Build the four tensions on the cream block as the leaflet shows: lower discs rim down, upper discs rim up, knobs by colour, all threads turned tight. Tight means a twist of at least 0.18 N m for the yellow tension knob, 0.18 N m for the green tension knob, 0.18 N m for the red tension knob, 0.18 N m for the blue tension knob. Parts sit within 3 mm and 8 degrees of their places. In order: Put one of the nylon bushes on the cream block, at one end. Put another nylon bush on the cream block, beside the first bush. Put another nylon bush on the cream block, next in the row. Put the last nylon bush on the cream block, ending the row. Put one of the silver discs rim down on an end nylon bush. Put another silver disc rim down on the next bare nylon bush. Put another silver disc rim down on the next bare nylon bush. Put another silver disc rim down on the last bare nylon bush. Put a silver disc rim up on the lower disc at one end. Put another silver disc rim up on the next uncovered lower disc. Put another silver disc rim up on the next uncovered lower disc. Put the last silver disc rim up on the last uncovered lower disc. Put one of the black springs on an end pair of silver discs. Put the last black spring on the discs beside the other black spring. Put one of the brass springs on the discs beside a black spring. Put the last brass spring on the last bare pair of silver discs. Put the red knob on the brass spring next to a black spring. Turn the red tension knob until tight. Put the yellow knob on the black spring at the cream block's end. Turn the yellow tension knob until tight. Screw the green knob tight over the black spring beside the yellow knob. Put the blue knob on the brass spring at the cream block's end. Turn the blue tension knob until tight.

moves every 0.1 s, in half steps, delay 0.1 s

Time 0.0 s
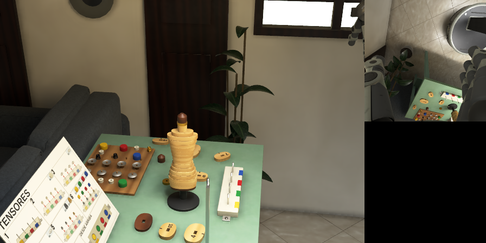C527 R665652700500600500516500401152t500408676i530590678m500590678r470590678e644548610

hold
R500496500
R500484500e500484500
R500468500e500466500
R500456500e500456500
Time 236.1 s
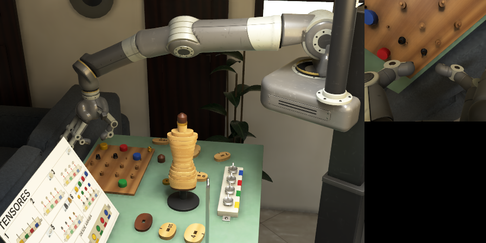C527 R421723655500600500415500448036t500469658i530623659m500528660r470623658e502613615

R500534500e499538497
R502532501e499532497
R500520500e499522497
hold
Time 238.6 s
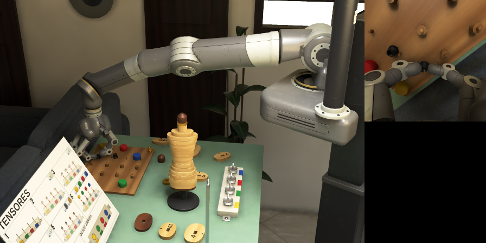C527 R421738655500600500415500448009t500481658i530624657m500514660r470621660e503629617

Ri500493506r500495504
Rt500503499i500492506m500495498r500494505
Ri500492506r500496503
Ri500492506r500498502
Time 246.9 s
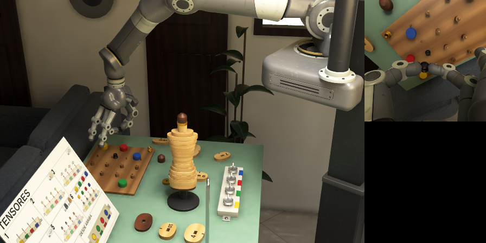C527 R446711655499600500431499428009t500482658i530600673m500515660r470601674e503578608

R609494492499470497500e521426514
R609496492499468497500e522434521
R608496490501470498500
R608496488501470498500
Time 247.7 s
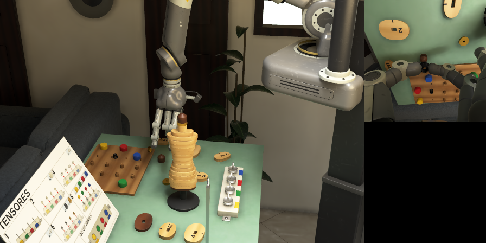C527 R493709649499600500471500404009t500482658i530600673m500515660r470601674e514548622

R603500467500476500500
R601502462500480500500
R595504454498484499500
R587506440498488499500e526504556
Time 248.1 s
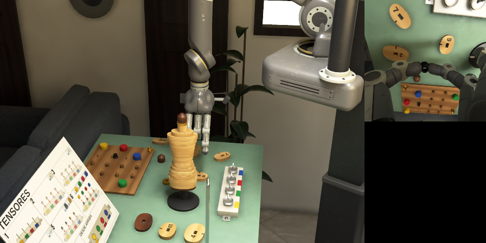C527 R516709642500600500489500401009t500482658i530600673m500515660r470601674e524542637

R579508428e517516548
R567510420500504500500e504528537
R555514411498512499500e489540524
R541516404498522499500e475550510
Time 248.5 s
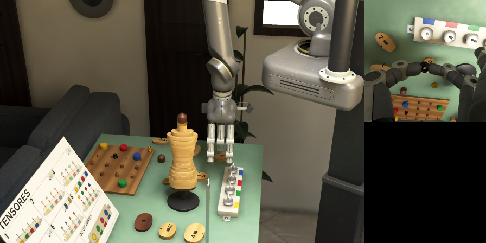C527 R532711625499600500490500400009t500482658i530600673m500515660r470601674e527545647

R526518403501530498500e466556500
R513518411500534500500e465556492
R504516418498536499500e467552484
R497516425498538499500e470548483
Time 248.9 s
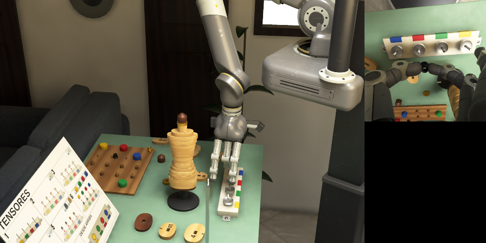C527 R537715605500600500467500406009t500482658i530600673m500515660r470601674e520557647

R493516430500536500500e471548479
R492516433500536500500
R489518436497536501500
R489520443497532501500
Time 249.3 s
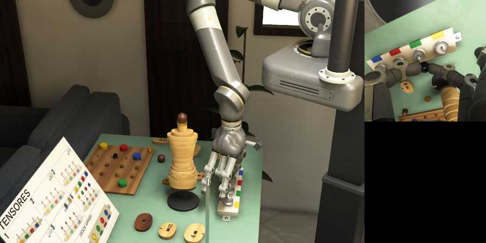C527 R536719589500600501441501419009t500482658i530600673m500515660r470601674e514568642

R490522456499526502500
R493522468500520500500e487540489
R494516481498512499500
R498508493
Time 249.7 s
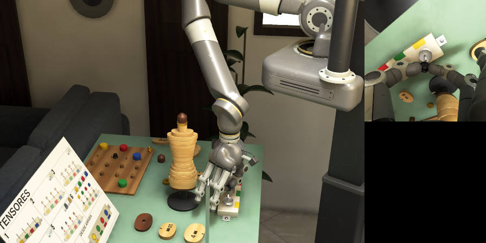C527 R534724580500600500427501432009t500482658i530600673m500515660r470601674e509577637

hold
hold
hold
R502500501
R504502499502500501500
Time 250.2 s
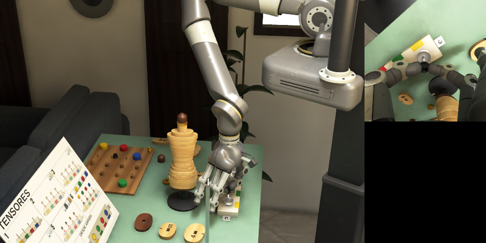C527 R533724580500600500427500432009t500482658i530600673m500515660r470601674e509579638

R504504499
R502508501
R500510500
R500510500
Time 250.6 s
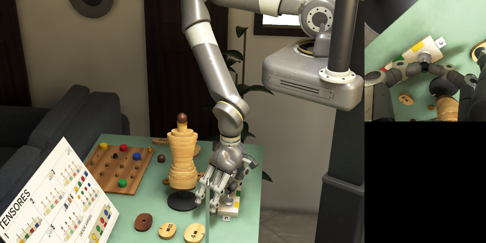C527 R534726580500600500427500432009t500482658i530600673m500515660r470601674e509580637

R500510500
R500512500
R500512500
R499510502
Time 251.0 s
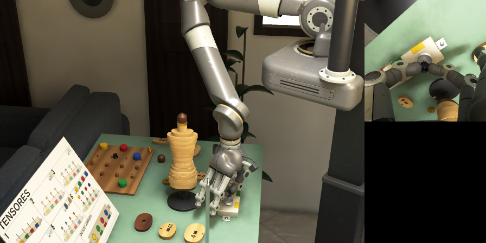C527 R534728580500600500427500432009t500482658i530600673m500515660r470601674e508582636

R499510502
R500510500
R500510500
R500510500
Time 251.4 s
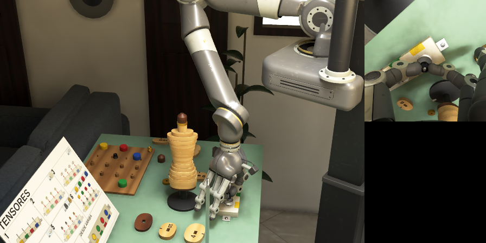C527 R534730580500600500427500432009t500482658i530600673m500515660r470601674e508585636

hold
R500502500
R500500500
hold
Rt500502499m500496498
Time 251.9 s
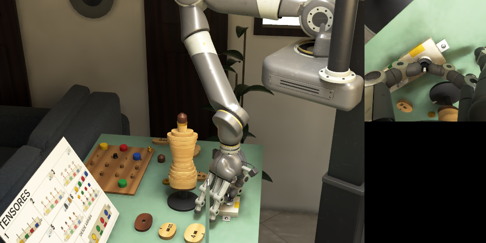C527 R534732580500600500427500432010t500481658i530600673m500515660r470601674e508586636

Rt500501499m500498499
Rt500499500m500501500
Rt500498500m500502500
Rt500496500m500503500
Rt500495500m500504500
Rt500494500i500511494m500507500r500511494
Rt500496500i500515491r500516490
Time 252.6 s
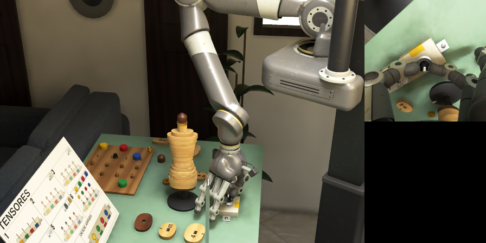C527 R534732580500600500427500432017t500477658i530600673m500518660r470601674e508586636

Rt500498500i500516490m500504500r500516489
Ri500513491r500512491
Ri500510493r500510492
Ri500508494
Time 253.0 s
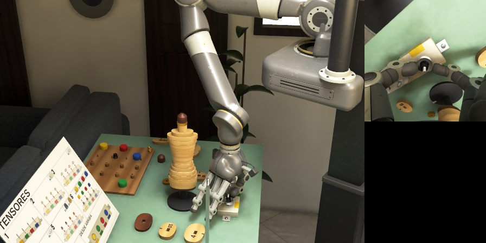C527 R534732580500600500427500432025t500475658i530618662m500523660r470618662e508586636

Rr500504496
Ri500502498r500502498
R500498500
R500482500e504488506
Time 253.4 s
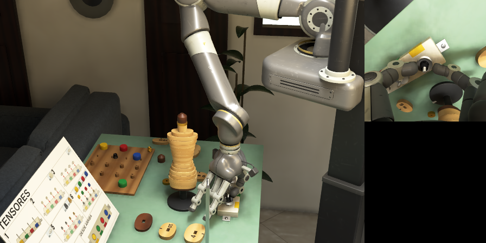C527 R534732580500600500427500432025t500475658i530624658m500523660r470624658e508586636

R499464497500502500500i500503497
R490462486500512500500
R477470468500522500500
R459484453500536500500e492490474
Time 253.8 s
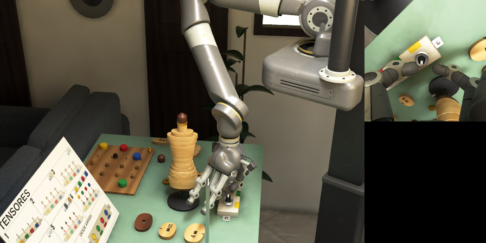C527 R532725577500600500422500437025t500475658i530622659m500523660r470624657e508581636

R446496442500548500500e489506471
R441504440500552500500e487514466
R437506445500554500500e488514468
R434506453498556499500e491512471
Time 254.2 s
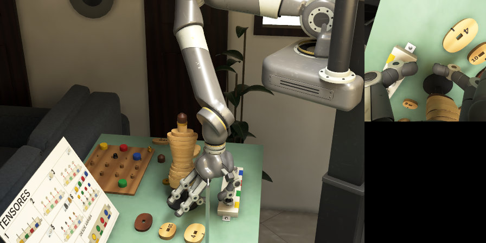C527 R520724565500600501405500469025t500475658i530622659m500523660r470624657e506580629

R434504459497556501500e494514476
R432500471499556502500e496508488
R430496483499556502500e498502493
R427492497499556502500e501496498
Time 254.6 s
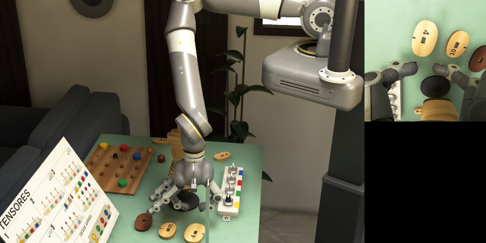C527 R505725557500600501401500513025t500475658i530622659m500523660r470624657e504583624

R423490508500556500500e502496507
R417486525498554499500
R410484542499554502500
R406486566499550502500
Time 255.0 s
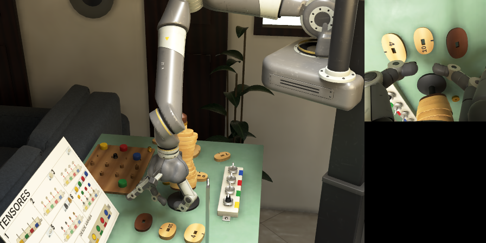C527 R487722561500600500415500553025t500475658i530622659m500523660r470624657e505582625

R406490585499542502500e516504555
R411496600500530500500
R421502608500520500500
R429506615499512502500
